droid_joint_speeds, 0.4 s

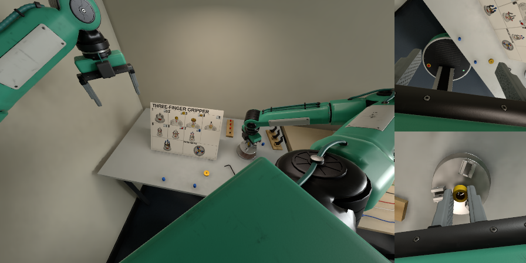R joints 63 95 -95 120 64 -72 -41, 337 -569 96, -7 -24 -97, -96 29 -1, 21. L joints 95 5 -66 79 91 -115 75, 579 -50 469, 0 0 -100, 0 -100 0, 110. Torso joints 715. Base. Camera 120 -48 705, 56 -39 -73, -57 -82 0

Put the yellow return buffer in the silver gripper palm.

[-0.01, 0.00, -0.01, -0.02, 0.00, 0.03, -0.02, 1.00, 0.00, -0.01, 0.00, -0.01, 0.00, 0.00, 0.00, 0.00, 0.000, 0.000, 0.000, 0.000]
